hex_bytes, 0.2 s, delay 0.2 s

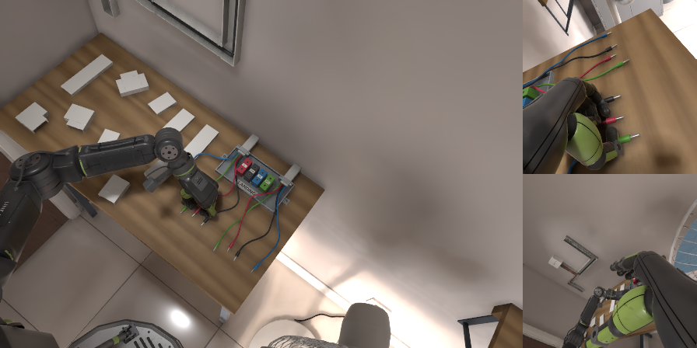R 36 659 -73, -68 1 73, 73 1 68, 96, tips 15 -12 123, 21 106 124, 4 106 125, -13 107 122, -28 104 102. L -55 1046 361, -11 98 -17, -89 -1 46, 7, tips 17 -31 106, 18 -63 108, 6 -43 74, -10 -41 66, -21 -39 60. Base. Camera 1043, 10 90 41, 99 -11 0

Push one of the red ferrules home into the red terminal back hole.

800800800800800800000800800800800800800800800800800800800800800800800800800800800800FFF7F37C08007FE83E7F9800800800800800800800800800800800800
